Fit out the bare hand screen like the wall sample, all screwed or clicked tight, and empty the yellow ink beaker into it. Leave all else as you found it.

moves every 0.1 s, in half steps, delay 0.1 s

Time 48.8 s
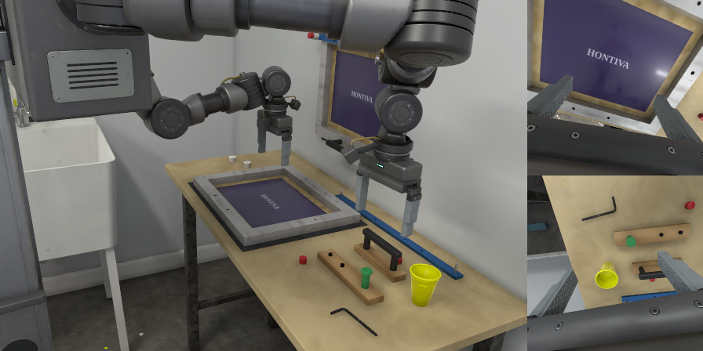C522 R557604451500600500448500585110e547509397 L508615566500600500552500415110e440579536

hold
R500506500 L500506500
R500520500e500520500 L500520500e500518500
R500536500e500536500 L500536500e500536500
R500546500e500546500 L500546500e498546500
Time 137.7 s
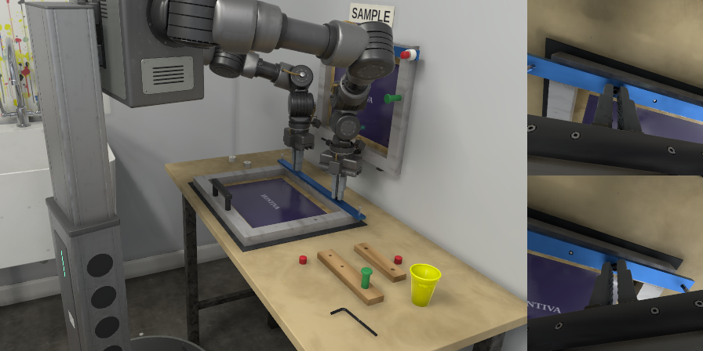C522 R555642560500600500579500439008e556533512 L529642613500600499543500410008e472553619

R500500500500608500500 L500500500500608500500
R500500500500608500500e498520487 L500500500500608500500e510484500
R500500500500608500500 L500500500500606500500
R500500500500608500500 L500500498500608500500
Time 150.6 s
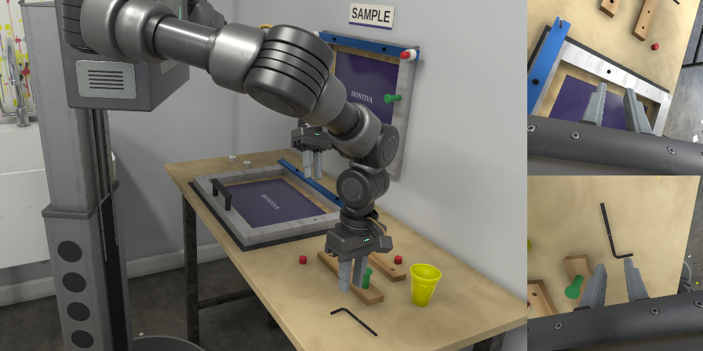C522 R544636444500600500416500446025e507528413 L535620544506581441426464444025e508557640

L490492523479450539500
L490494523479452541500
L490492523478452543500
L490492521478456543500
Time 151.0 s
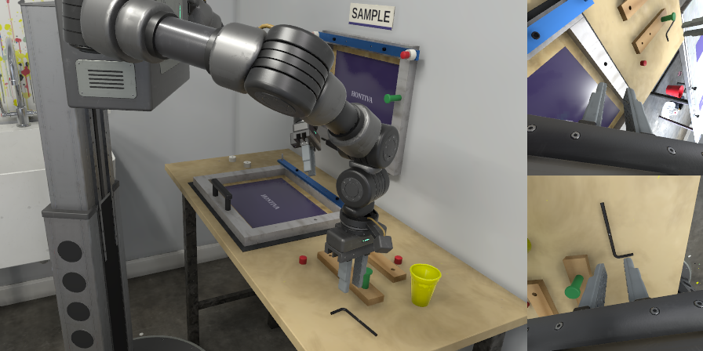C522 R544636444500600500416500446025e507528413 L532618549506572431465437431025e499559649

L491494519481462539500
L493496515486470532500
L496496511490480523500
L497498504494490509500
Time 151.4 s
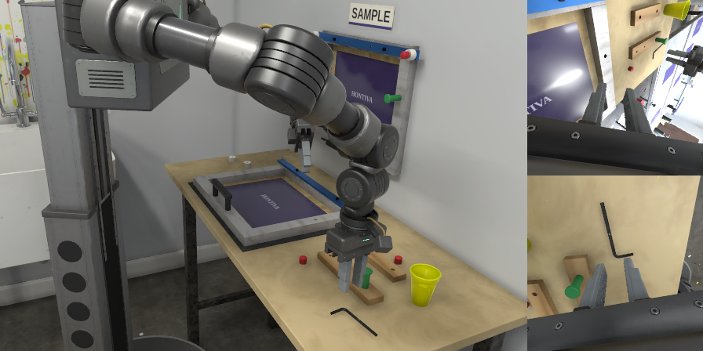C522 R544636444500600500416500446025e507528413 L531617553507565424502424435025e491561655

hold
L500500500500500500500
hold
hold
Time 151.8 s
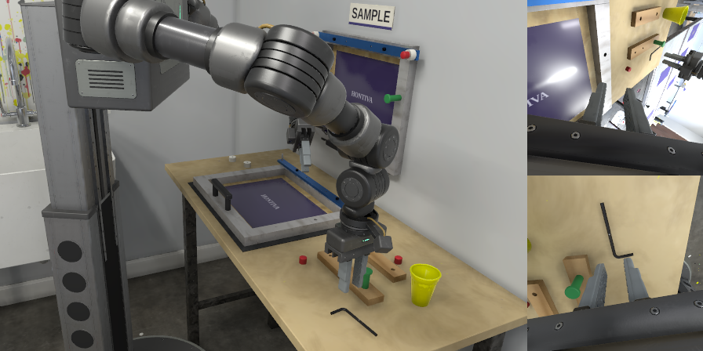C522 R544636444500600500416500446025e507528413 L531617553507564424506423436025e490562656

R511520486
R522542469
R525556464500500498500e502534514
R522556469
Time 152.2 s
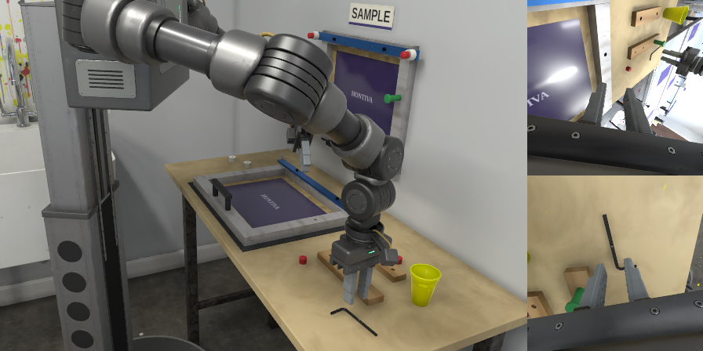C522 R547642440499600500416500446025e507531415 L531617553507564424506423436025e490562656

R514548480
R505536495
R500520500
hold
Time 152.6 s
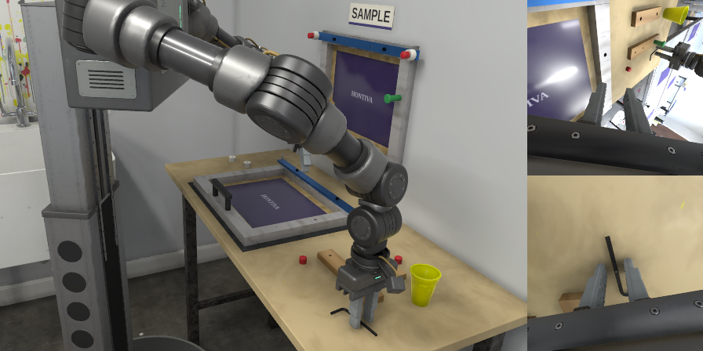C522 R549652436500600500416500446025e508539418 L531617553507564424506423436025e490562656

hold
R498504500500500500475
hold
hold
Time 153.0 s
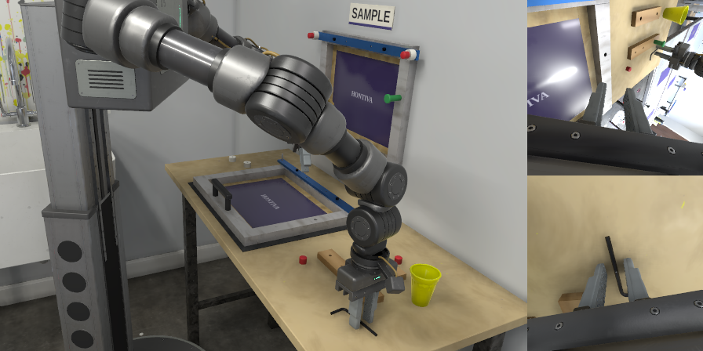C522 R549652436500600500416500446023e508539419 L531617553507564424506423436025e490562656

hold
hold
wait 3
R502496502
R502484502
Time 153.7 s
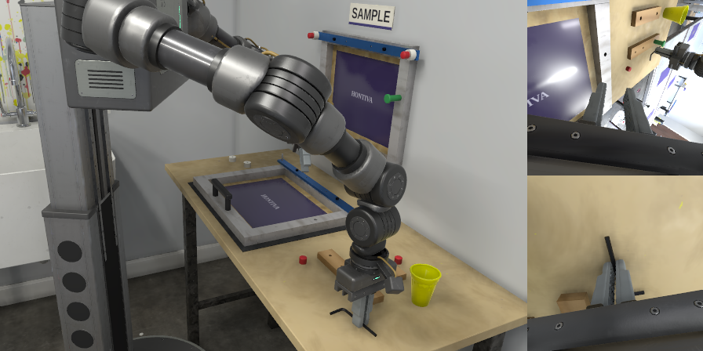C522 R549652436500600500416500446005e508539418 L531617553507564424506423436025e490562656

R500456510
R498432524
R497426552506490501500
R495436578514480502500
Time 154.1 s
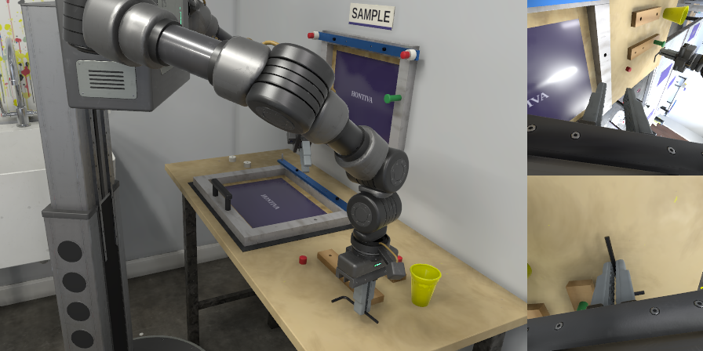C522 R549643439501600500416501446005e508533416 L531617553507564424506423436025e490562656

R493454598520470501500e510468512
R494470607522464500500e513480520
R492482608523464498500e514496525
R492486608523468496500e512504524
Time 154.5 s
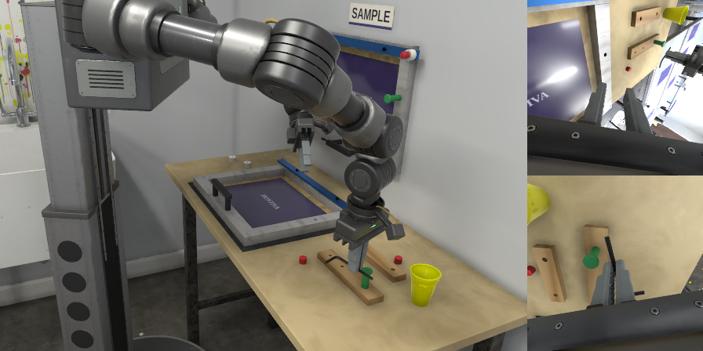C522 R548633458499599513428508431005e510526418 L531617553507564424506423436025e490561656

R491490610523470496500e511508528
R491490610521470494500e513510533
R493490610522470492500e516512537
R494490608522470492500
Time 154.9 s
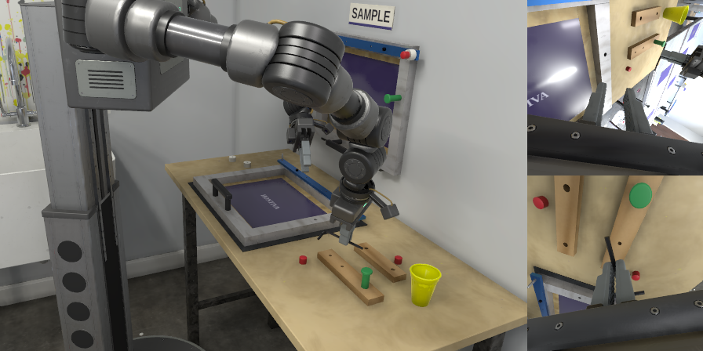C522 R546630482498596528447523418005e513528425 L531617553507564424506423436025e490561656

R492490608522470492500
R493488610522472490500 L500498500
R493488610522472488500
R491490610520472487500
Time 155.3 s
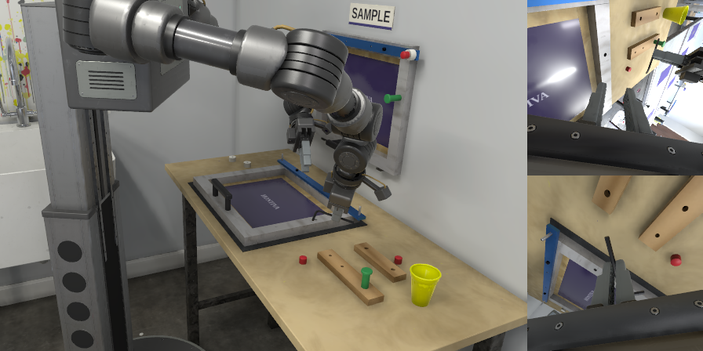C522 R545628506496590542468539414005e516531434 L531617553507564424506423436025e490562656

R491490610521472485500
R494488608523474486500e507516554
R493488602523476486500
R494490594519478485500
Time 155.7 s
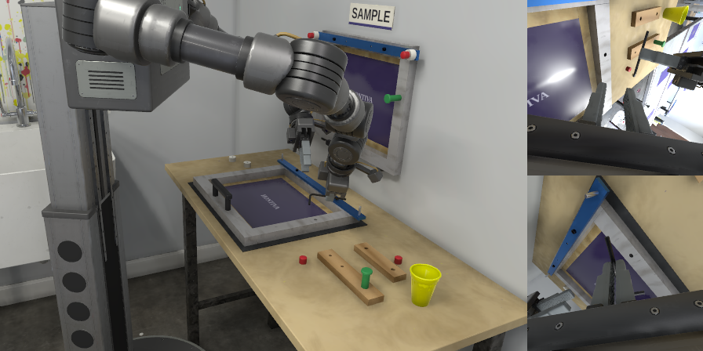C522 R543626530495583555491555417005e518535445 L531617553507564424506423436025e490561656

R494492572514484488500
R496494548512490492500
R500496522
R499498506502498498500
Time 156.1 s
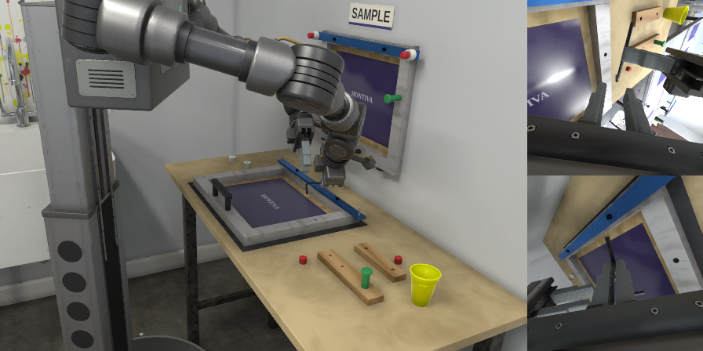C522 R542624546494577564506564423005e519538454 L531617553507564424506423436025e490561656

hold
hold
R500500500 L500510486
L502522474
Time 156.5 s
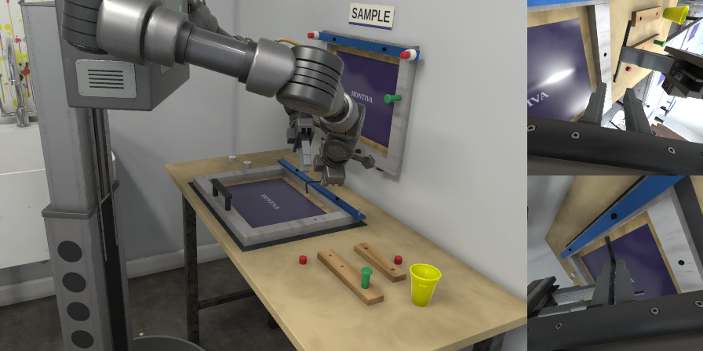C522 R542624546494576564507565424005e518539454 L531617553507564424506423436025e490561656

L502528466
L502528466
L501524470
L502520478
